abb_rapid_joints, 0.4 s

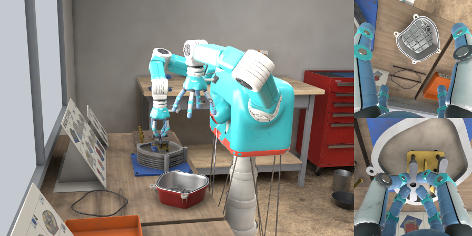R joints 103 39 -91 109 103 -72 42, 379 -64 954, -2 1 -100, 70 71 -1, 15, tips 0 -13 123, 14 0 123, 0 15 122, -13 0 123. L joints 115 81 -76 129 -53 93 -132, 299 240 1139, -1 1 -100, -90 43 1, 126, tips 0 73 123, 73 0 123, 0 -73 123, -73 0 123. Torso joints 428. Base. Camera 600 1528 1469, -18 -95 -26, -98 17 3
T_ROB_R: MoveAbsJ [103.1,38.9,-91.3,109.1,103.0,-71.8,41.8], vmax, fine, tool0;
T_ROB_R: g_MoveTo 14.6;
T_ROB_R: Set_thumb [0.0,-13.4,122.9];
T_ROB_R: Set_index [14.4,0.0,122.8];
T_ROB_R: Set_middle [0.0,14.6,122.4];
T_ROB_R: Set_ring [-13.5,0.0,122.7];
T_ROB_L: MoveAbsJ [115.4,80.9,-76.3,128.5,-53.0,93.4,-132.2], vmax, fine, tool0;
T_ROB_L: g_MoveTo 126.1;
T_ROB_L: Set_thumb [0.0,72.7,123.1];
T_ROB_L: Set_index [72.8,0.0,123.1];
T_ROB_L: Set_middle [0.0,-72.8,123.1];
T_ROB_L: Set_ring [-72.8,0.0,123.1];
Set_torso [428.4];
Set_base [0.0,0.0,0.0];

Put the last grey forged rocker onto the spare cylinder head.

T_ROB_R: MoveAbsJ [102.3,38.5,-91.9,109.3,101.8,-71.1,42.3], vmax, fine, tool0;
T_ROB_R: g_MoveTo 0.2;
T_ROB_R: Set_thumb [0.0,-4.1,118.3];
T_ROB_R: Set_index [0.0,0.0,115.3];
T_ROB_R: Set_middle [0.0,1.0,115.4];
T_ROB_R: Set_ring [0.5,0.0,115.3];
